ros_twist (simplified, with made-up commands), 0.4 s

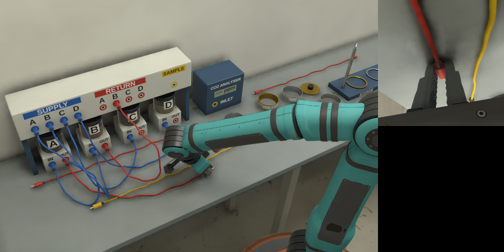R 383 231 16, 11 -49 -86, 98 22 0, 12. Camera -466 633 1056, 69 -27 -67, -36 -93 1

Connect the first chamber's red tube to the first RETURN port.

twist: {linear: {x: 0.011, y: 0.017, z: 0.123}, angular: {x: -0.01, y: 0.00, z: 0.16}}
gripper: {position: 0.000}
